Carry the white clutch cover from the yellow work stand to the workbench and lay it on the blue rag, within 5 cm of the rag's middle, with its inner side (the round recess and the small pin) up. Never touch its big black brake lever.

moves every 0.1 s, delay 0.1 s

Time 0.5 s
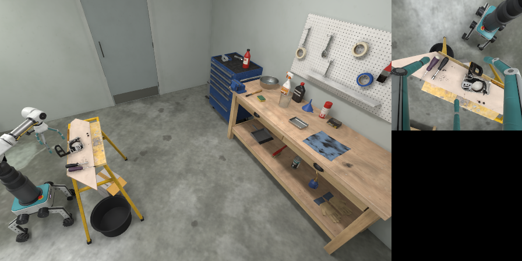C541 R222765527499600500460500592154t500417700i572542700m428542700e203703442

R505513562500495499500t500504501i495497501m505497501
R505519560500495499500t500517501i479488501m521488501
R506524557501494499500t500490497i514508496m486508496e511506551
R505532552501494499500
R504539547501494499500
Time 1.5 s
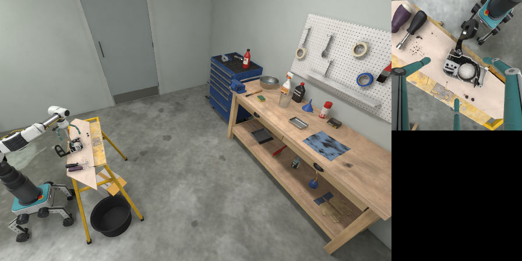C541 R227797567500600500446500584151t500418699i571541699m429541699e213715479

R499540505500495500500
R499527502
R499514501
hold
hold
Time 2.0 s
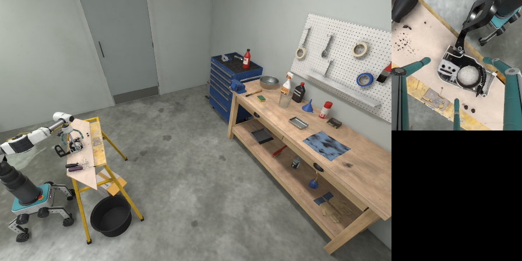C541 R227808568500600500442500582151t500418699i571541699m429541699e215721481

hold
hold
hold
R498497501
R497497501
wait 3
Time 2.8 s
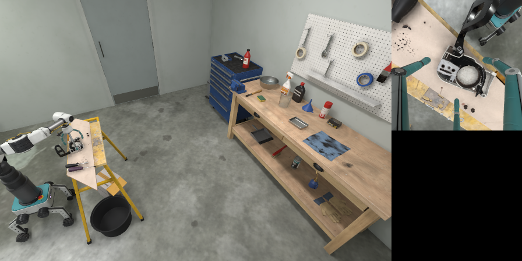C541 R227808568500600500442500582151t500418699i571541699m429541699e215721481

R499512501t500504500i497498500m503498500
R499524502500499499500t500506500i495497500m505497500
R499531502t500506500i495497500m505497500
R499526502t500506500i495497500m505497500
R498516501t500506500i495497500m505497500
Rt500506500i495497500m505497500
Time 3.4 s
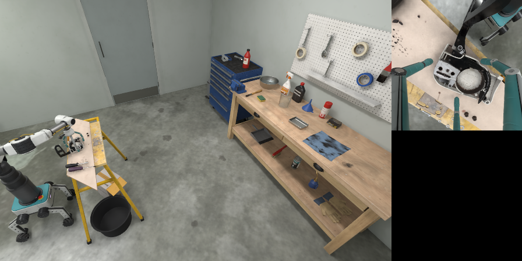C541 R227818569500600500441500581135t500427699i564537699m436537699e216726482

Rt500506500i495497500m505497500
Rt500506500i495497500m505497500
Rt500506500i499500500m505497500
Rt500501500m505497500
R499499501m505497500
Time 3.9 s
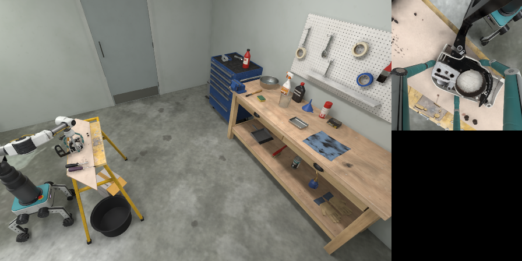C541 R227819569500600500441500581122t500434699i561536699m444532699e216726482

Rm505497501
Rt500507501i491495502m507496501
Rt500522500i474485501m524487499
Rt500535498i457475497m540478494
Rt500539496i452471494m546474491
Ri452470494
Rt500536497
hold
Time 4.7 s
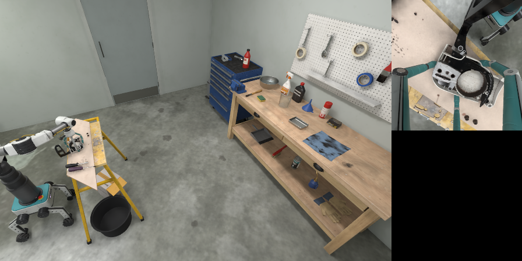C541 R227819569500600500441500581116t500437699i560536699m448530699e216726482

Ri453470494
hold
Rm545476492
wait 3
R499488501
R498475501i453469494m546477491
R498458501e496480495
R498446500e494474494
R499439500e494472496
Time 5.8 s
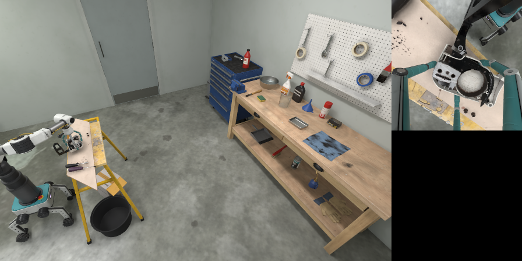C541 R227810569501600500441500581116t500437699i561536699m449530699e215723482

R498439500e493474496
R498446500e494480499
R498456500e494482499
R498472500
hold
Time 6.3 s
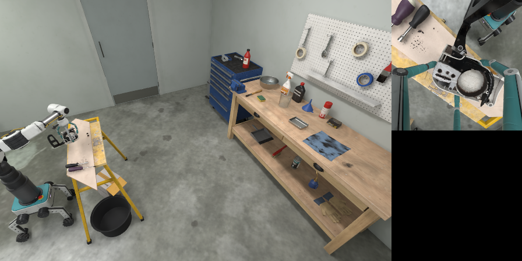C541 R226787569501600500441500581116t500437699i561536699m449530699e212710480

R499495501
R499497501
hold
hold
Ri452471494m545477492 B499496500
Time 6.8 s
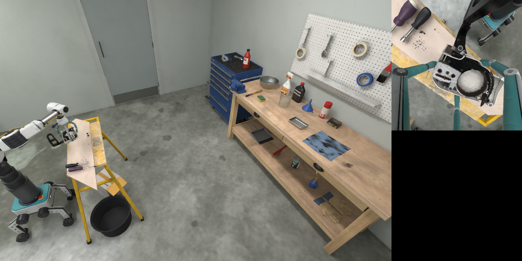C541 R227786569501600500441500581116t500437699i561536699m449530699e211710481

B499488500
B498479501
R500498496501500501500 B497471501
B495463501
B494456501
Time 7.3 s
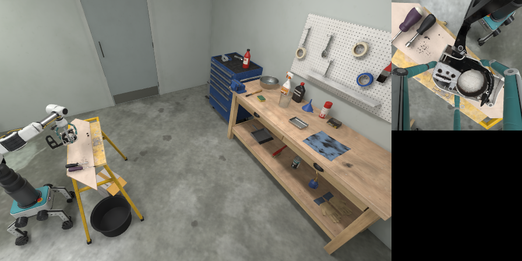C541 R229786560501600500441501581116t500438699i561536699m449531699e213710473

B494449501
B493444502
B492439502
B492436502
B492433502
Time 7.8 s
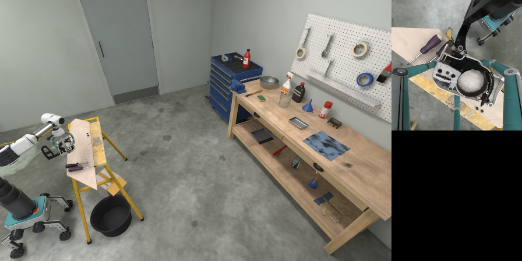C541 R236786528500600500441500581116t500438699i561536699m449531699e222710439

B491430502
B491429501
B491429501
B492431502
B492433502
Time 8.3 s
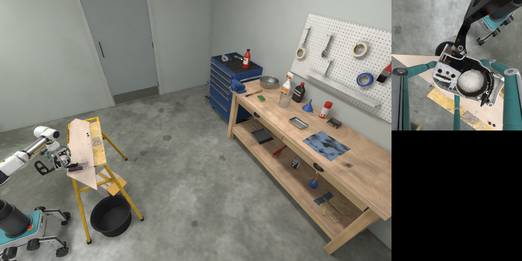C541 R245786495500600500440500580116t500438699i561536699m449531699e230710410

B492437502
B493441502
B494446501
B494452501
B494459501
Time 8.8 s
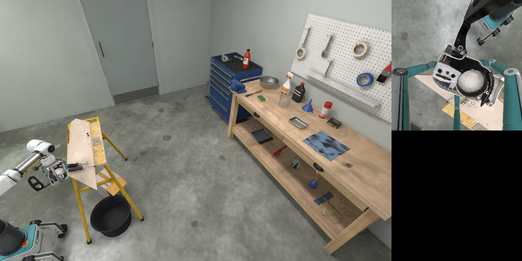C541 R254786462500600501440500580116t500438699i561536699m449531699e240710374

B496466501
Rt501535497i451472494m545478492 B497474500
B498483500
B499492500
B500493500
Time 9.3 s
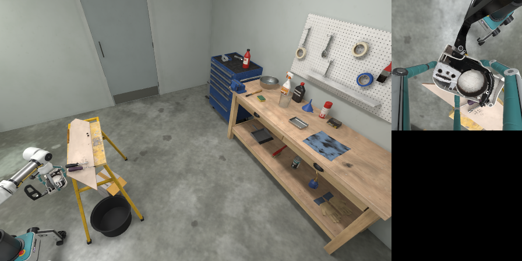C541 R257786450500600501440500580116t500438699i561537699m449531699e244710363

B502485500
B505470501
B507455501
B508445500
Rt501534497 B509442500
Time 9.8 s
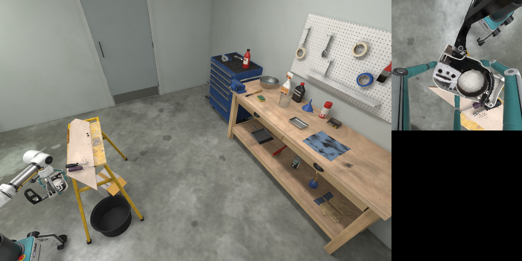C541 R263786441501600499439501580116t500438699i561537699m449531699e250710352

Rt501534497 B509445500
Rt501534497m544478492 B507452501
Rt501534497 B506463501
Rt501534497 B504477500
Rt501534497 B502491500
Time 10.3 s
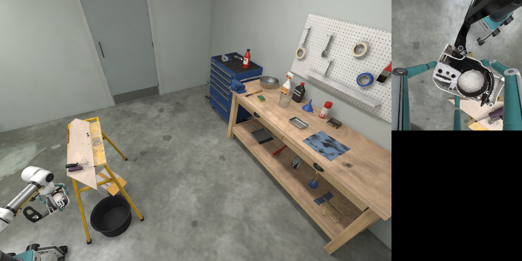C541 R279786414500600501439499580116t500438699i561537699m449531699e265710327

Rt501534498 B505492500
Rt501534498 B511481500
Rt501534498 B519466501
Rt501534498 B524455502
Rt501534498 B528449502
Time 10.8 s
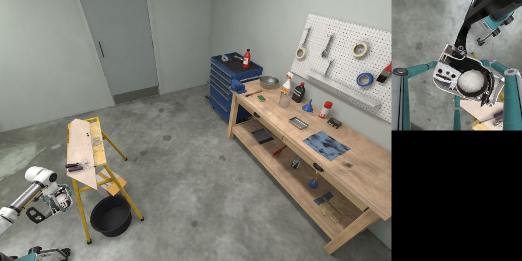C541 R288786409501600499439501579116t500438699i561537699m449531699e277710318

Rt501534498m544478493 B529448502
Rt501534498 B527453502
Rt501534498 B523462502
R495497505t501534498 B517474501
Rt501534498 B509486500
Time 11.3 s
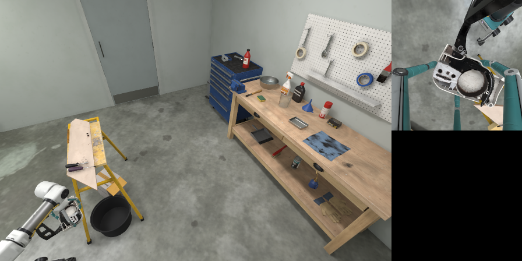C541 R310786391500600501439499579116t500438699i561537699m449531699e296710304

Rt501534498 B506494500
Rt501534498m543479493 B512493500
Rt501534498 B524486501
Rt502533498 B536478501
Rt502533498 B545472501
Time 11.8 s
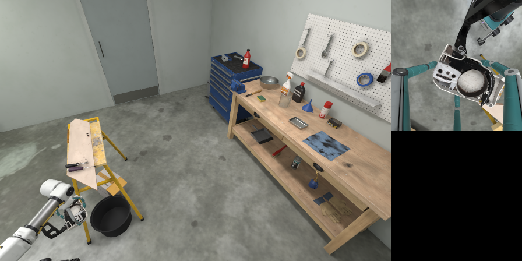C541 R321786392501600500438501579116t500438699i561537699m449531699e310710302

Rt502533498 B550469501
Rt502533498 B550470502
Rt502533498i452472495 B546474502
Rt502533498 B538479501
Rt502533498i452472494 B526486501
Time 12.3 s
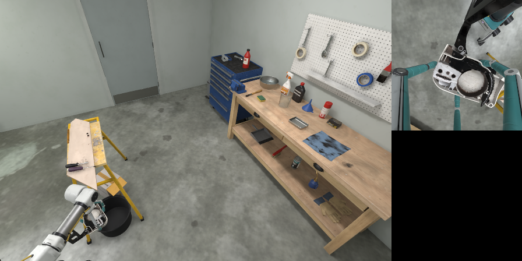C541 R349787386500600501438499579116t500438699i561537699m449531699e334710298

Rt502533498 B513493500
Rt502533498 B507498500
Rt502533498 B510499500
Rt502533498 B519497500
Rt502533497 B530494500
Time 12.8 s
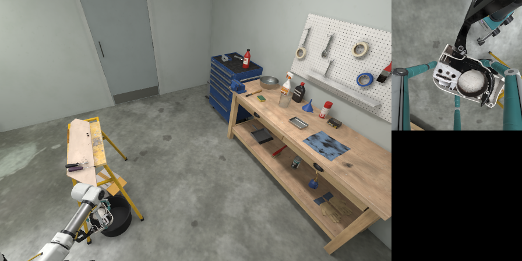C541 R357786389501600500438500578116t500438699i561537699m449531699e346710300

Rt502533497m542479493 B540492500
Rt502533498 B548491500
Rt502533498 B554490500
Rt502533498 B560489500
Rt502533498 B564489500
